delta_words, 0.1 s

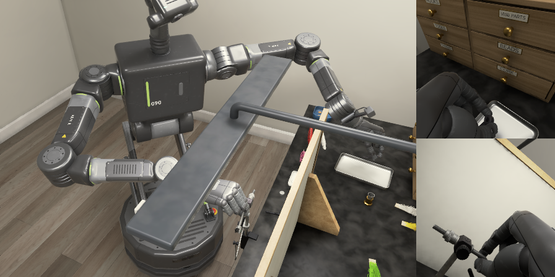R 91 701 592, 59 77 -24, 68 -64 -36, 0, tips 16 39 124, 17 53 125, 7 45 63, -10 43 56, -22 42 51. L 573 765 894, 23 84 -50, -90 -1 -43, 2, tips 15 -35 124, 16 -58 125, 7 -45 63, -10 -43 56, -22 -42 51. Camera 1597, 0 61 79, 100 0 0

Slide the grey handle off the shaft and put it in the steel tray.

R left 1 up 2 tipaway 0 open 1t500515494i503488495m500500500r500500500l500500500 L right 4 down 7 near 4 ccw 1 close 1t502485495i503514495m500500500r500501500l501501500
